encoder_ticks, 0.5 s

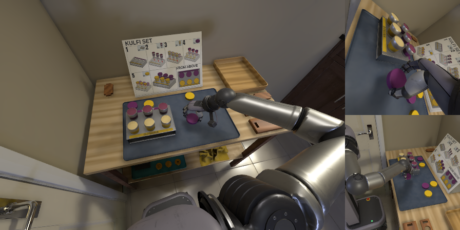R joints 119 88 47 122 -91 -41 -9, 424 -230 890, 0 0 -100, 76 64 0, 48, tips 13 7 105, 20 68 105, 5 67 105, -9 36 47. Torso joints 763. Base. Head -19 55. Camera 118 -27 1424, 54 -19 -82, -33 -94 0
3399,3047,2583,3433,1011,1586,1947,48,13,7,105,20,68,105,5,67,105,-9,36,47,763,0,0,2048,1826,2676

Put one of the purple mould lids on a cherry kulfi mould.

3397,2742,2635,3310,1072,1636,2122,33,14,28,102,19,58,104,5,56,103,-9,35,48,763,0,0,2048,1828,2675
